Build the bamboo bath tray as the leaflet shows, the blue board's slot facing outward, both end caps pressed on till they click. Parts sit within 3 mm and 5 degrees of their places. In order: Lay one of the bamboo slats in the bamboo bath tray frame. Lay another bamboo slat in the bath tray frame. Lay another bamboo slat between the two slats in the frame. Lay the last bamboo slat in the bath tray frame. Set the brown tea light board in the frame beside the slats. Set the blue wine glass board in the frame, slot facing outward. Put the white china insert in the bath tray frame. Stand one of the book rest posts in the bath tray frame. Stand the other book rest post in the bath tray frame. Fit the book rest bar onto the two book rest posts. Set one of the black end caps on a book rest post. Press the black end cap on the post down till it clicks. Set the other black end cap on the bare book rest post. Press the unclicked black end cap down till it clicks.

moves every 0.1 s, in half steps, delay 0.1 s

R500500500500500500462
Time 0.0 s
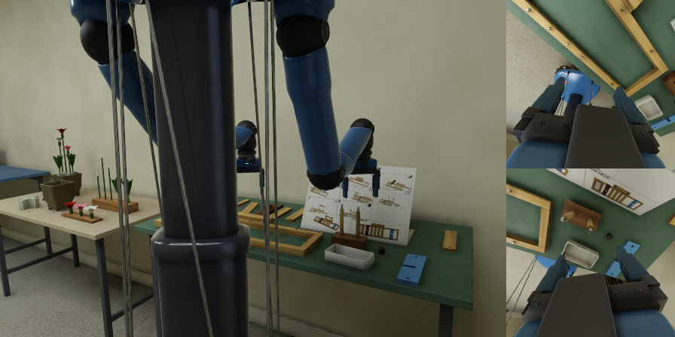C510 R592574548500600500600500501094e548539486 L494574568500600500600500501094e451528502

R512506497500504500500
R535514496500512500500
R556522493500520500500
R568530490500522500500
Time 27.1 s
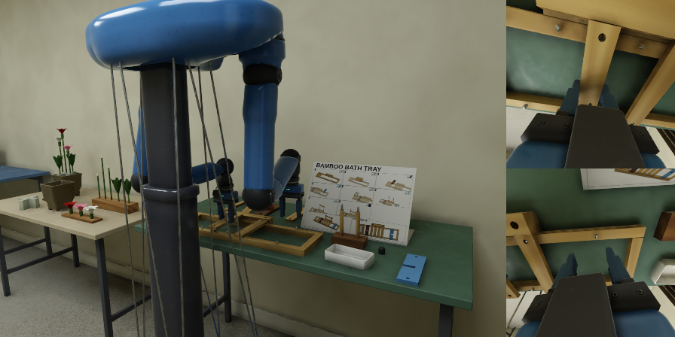C510 R535602584500600500591500459056e503561513 L470613605500600500586500449039e397560573

L500510500
hold
hold
L500504500500500500517
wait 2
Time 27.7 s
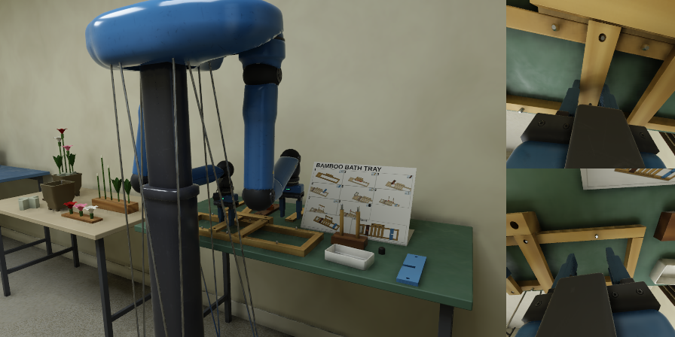C510 R535602584500600500591500459056e503561513 L470615605500600500586500449039e397560573

hold
hold
hold
R502500514503500499500 L500484500
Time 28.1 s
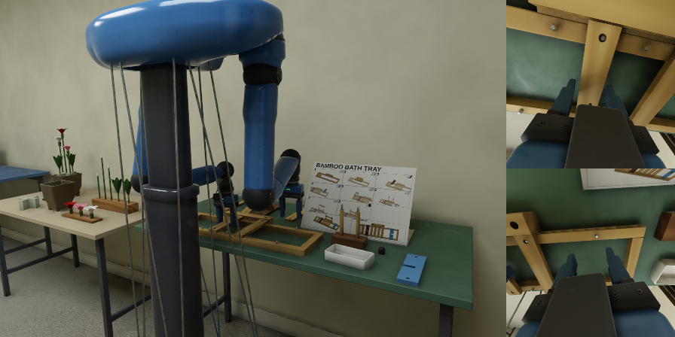C510 R535602584500600500591500459056e503561513 L470616605500600500586500449056e397560573

R502498539511500497500 L498460504
R503498564517500493500 L493450519
R501498586518500491500 L485454546500498500500
R499498598518500491500 L477464571500496500500
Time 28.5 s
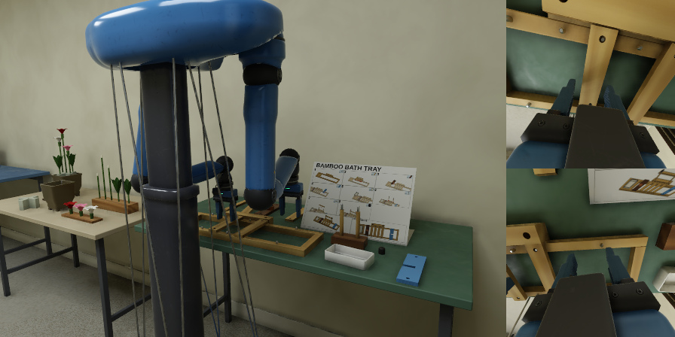C510 R535602592503600507591500459056e505562516 L469609607500600500586500449056e398560573

R493498602517502493500 L470472590500496500500
R493500602512504495500 L466480602
R496502601508504497500 L464486605502498501500
R503506600503504499500 L464490605502496501500
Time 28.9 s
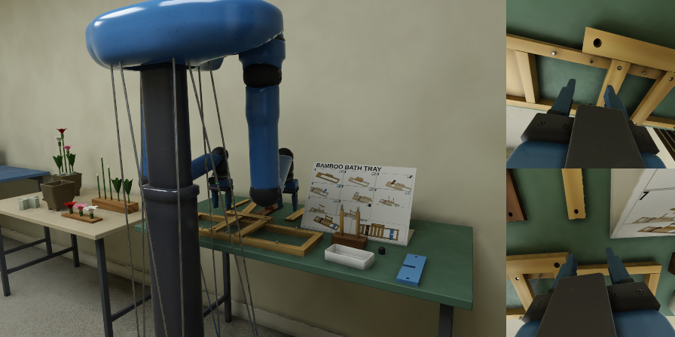C510 R535602614509598518590500457056e509562529 L463602625501600499587499451056e406561572

R514510597499504502500 L466494602
R527514592494506504500 L470500590501496503500
R539516587488508505500 L475508570
R545516575487508509500 L486508545
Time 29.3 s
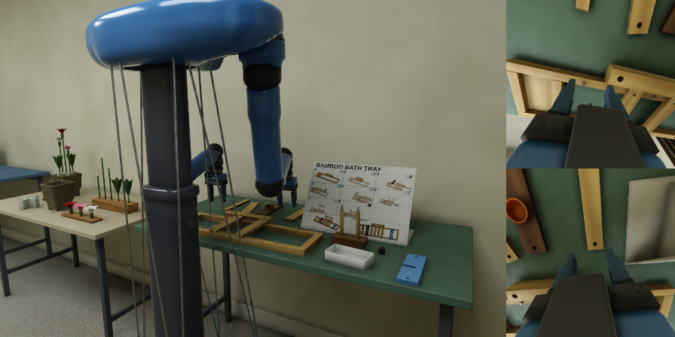C510 R537605636508598516589500454056e514558549 L456601647500600500588499453056e416562581

R548516560486508511500 L494504520
R545514543484508510500
R539510529487506507500
R528506516493504505500
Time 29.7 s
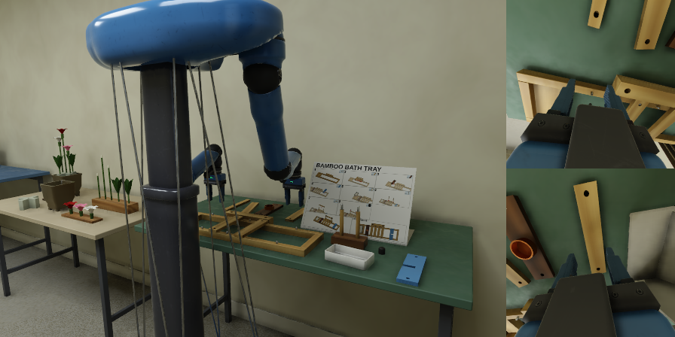C510 R547608650502600504586500449056e522548571 L454602653500600500588500453056e418562584

hold
R502500501
hold
hold
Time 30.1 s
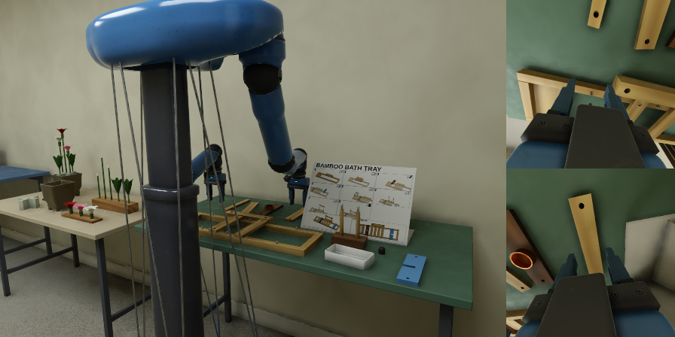C510 R551609652499600500585501447056e526544576 L454602653500600500588500453056e418562584

R498520499498498499500
R498542499
R500546500
R500540500
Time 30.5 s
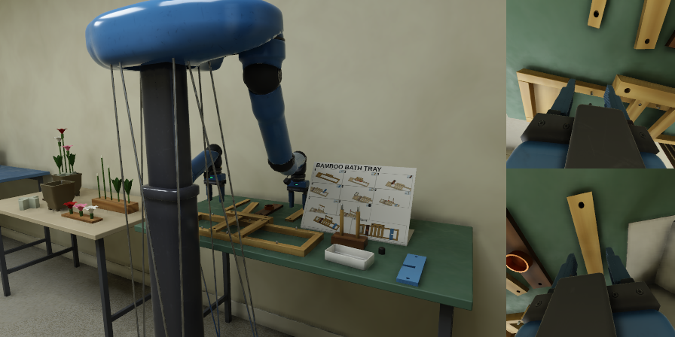C510 R551615652500600499585500448056e526543578 L454602653500600500589500453056e418562584

R499530497
R498522499
R500512500
hold
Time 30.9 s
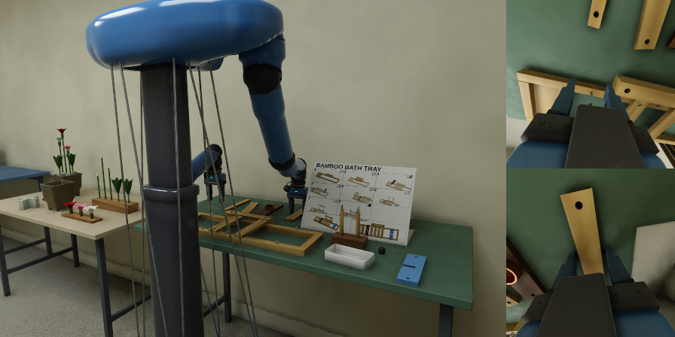C510 R551621652500600499585500448056e526542579 L454602653500600500589500453056e418562584

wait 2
R500498500500500500460
R500498500500500500460
R500498500500500500460
hold
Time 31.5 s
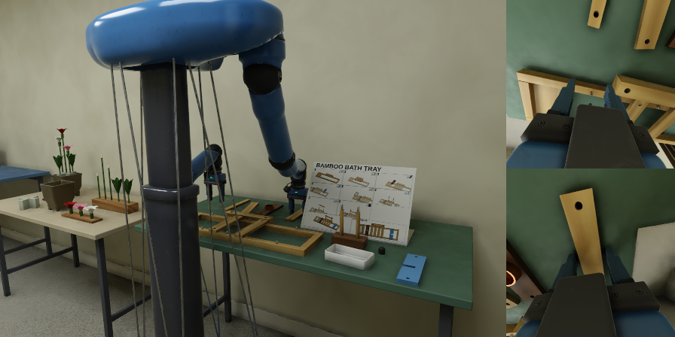C510 R551622652500600500585500448056e526542579 L454602653500600500589500453056e418562584

R500500500500500500460
R500500500500500500490
R497484496500500500490
R494454495500500500490
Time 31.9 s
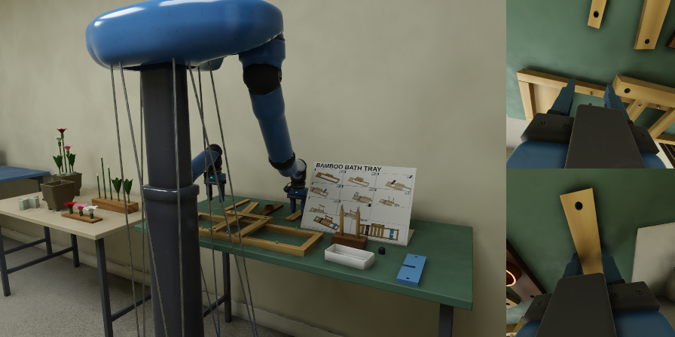C510 R551622652500600500585500448039e526542579 L454602653500600500589500453056e418562584

R482436482
R464440461
R444456442
R430472431
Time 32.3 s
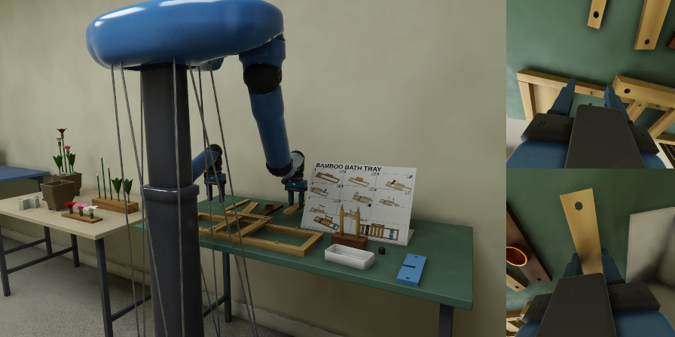C510 R547610648500600500585500448039e523548571 L454602653500600500589500453056e418562584

R422484424
R420492423
R417498424
R417502426
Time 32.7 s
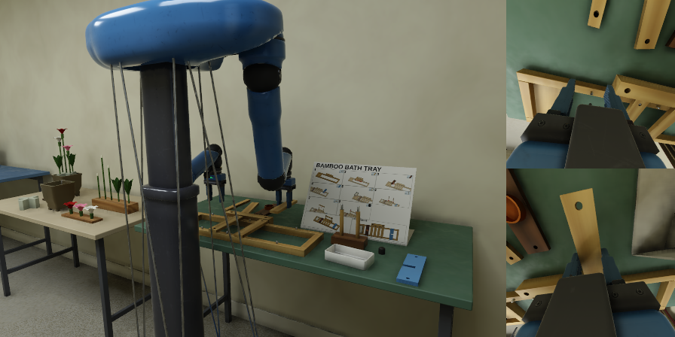C510 R531606632500600500585500448039e514557554 L454602653500600500589500453056e418562584

R415504425
R414504427
R413504429500498500500
R412502430
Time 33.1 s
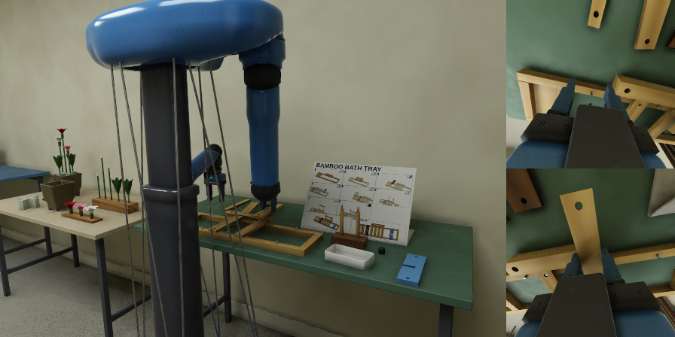C510 R512606616500600500585500448039e508561538 L454602653500600500589500453056e418562584

R411500437
R411498441
R420500450
R435502465
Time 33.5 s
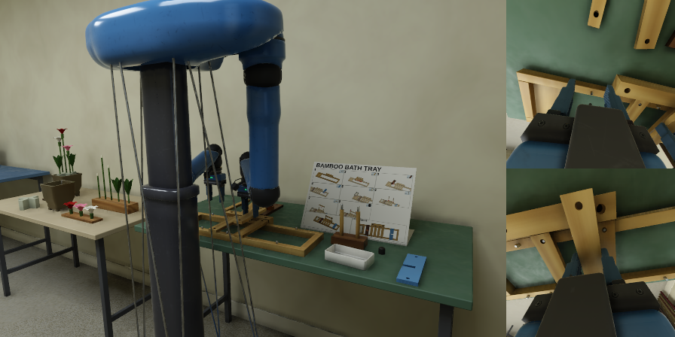C510 R493606602501600500586499448039e508562525 L454602653500600500589500453056e418562584

R456502480
R481502493
hold
R500500500
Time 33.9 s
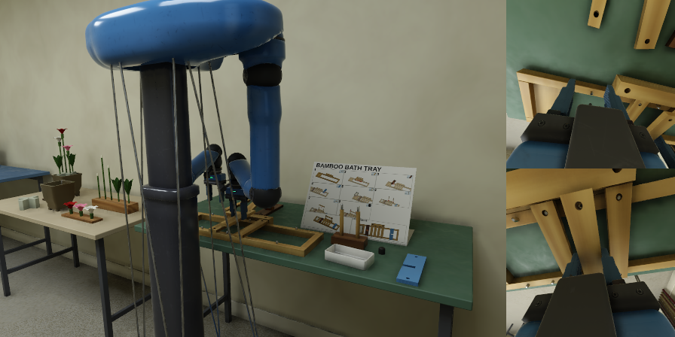C510 R483606597501600500586500449039e508562523 L454602653500600500589500453056e418562584

hold
R498508499
R497522501499500502500
R497530501
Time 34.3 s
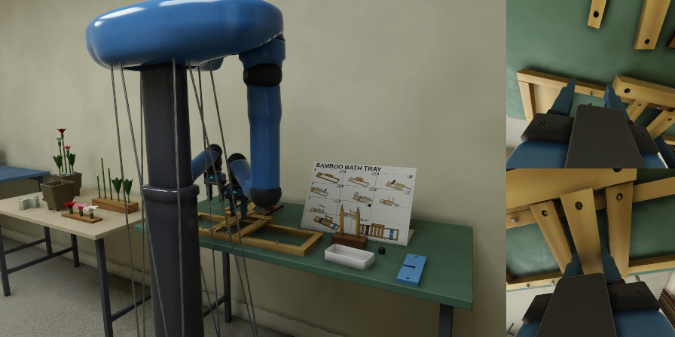C510 R483607597500600500586500448039e508562523 L454602653500600500589500453056e418562584

R500528500
R500524500
R500522500
R498516499502500501500
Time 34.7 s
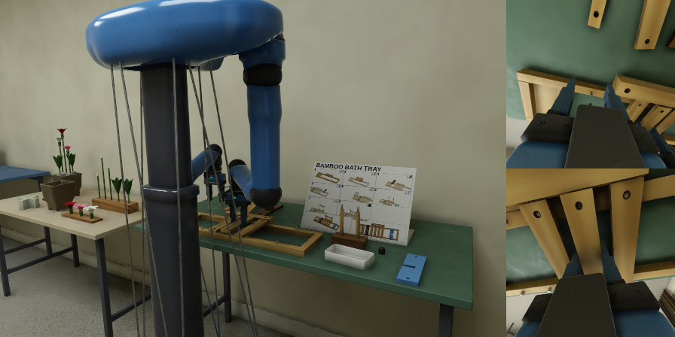C510 R483613597500600499586500448039e509562522 L454602653500600500589500453056e418562584

hold
hold
R500502500500500500517
hold
hold
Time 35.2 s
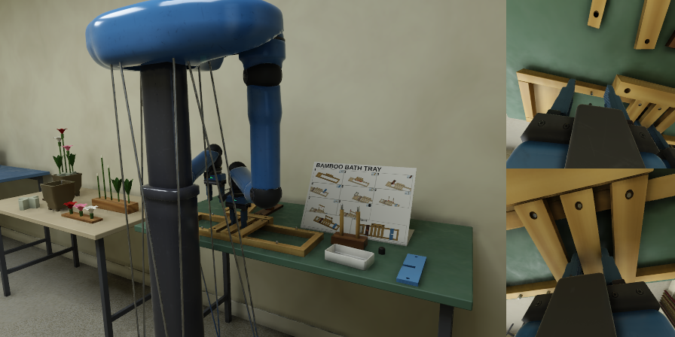C510 R483615597500600500586500448039e509562522 L454602653500600500589500453056e418562584

hold
hold
hold
R500496500 L504500502
R501478498 L528502521500496500500
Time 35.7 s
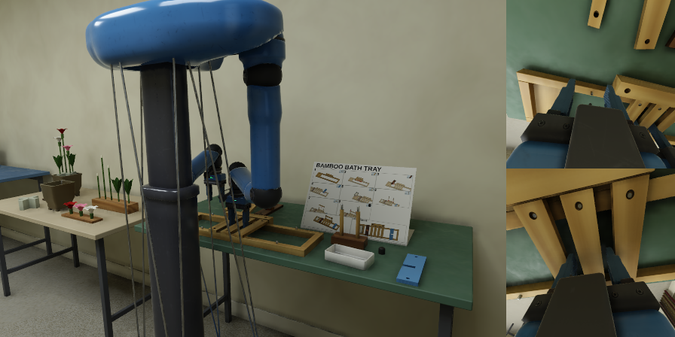C510 R483615597499600500586500448056e509562522 L454602653500600500589500453056e418562584

R505460498 L555506542500490500500
R521466495500498500500 L575508556500488500500
R540480491 L583508562500488500500
R566492484500496500500 L586508564501488498500
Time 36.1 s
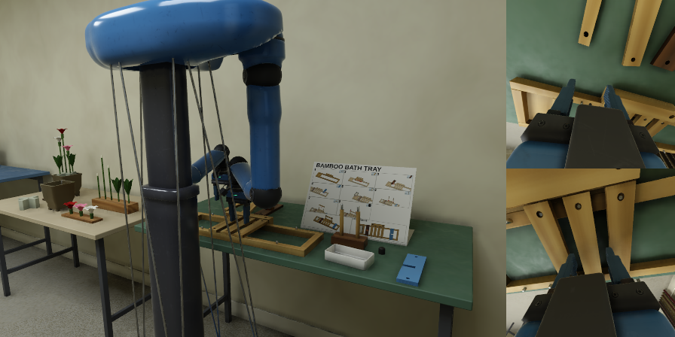C510 R485609597499600500586501449056e509562521 L464604661500600500591500459056e424561594

R584498480500494500500 L584510563501488498500
R593498476500494500500 L581510561501488498500
R597496473501494498500 L576512557501488498500
R598490476501494498500 L562516545501490498500
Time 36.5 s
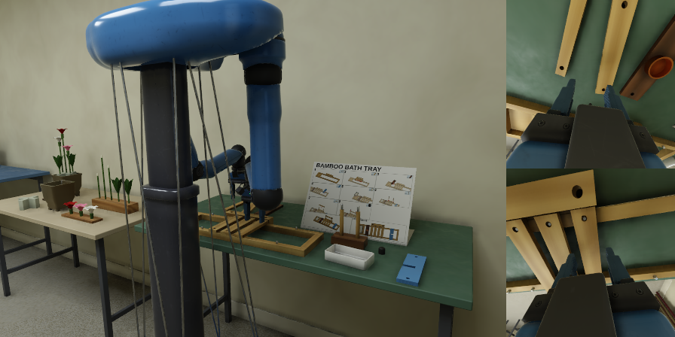C510 R502608593498600500588501452056e509562514 L483606675500600500595500467056e437555610

R597486478499494497500 L545518534501494498500
R593480476499494497500 L524510519
R587478479501494498500 L506502505500498500500
R572482483
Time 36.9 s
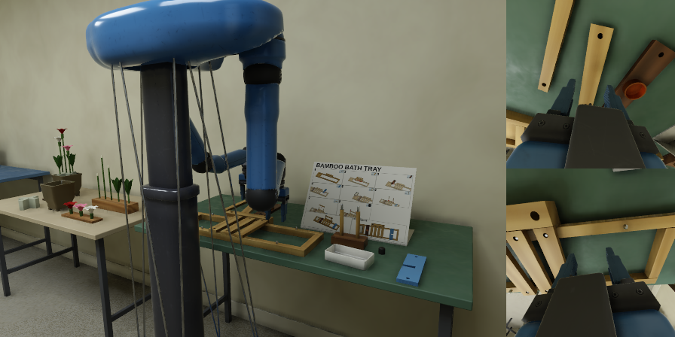C510 R523605587499600500590501456056e504561511 L493609682500600500596500472056e445549619

R552486486499496497500
R529492492
R510498498
hold
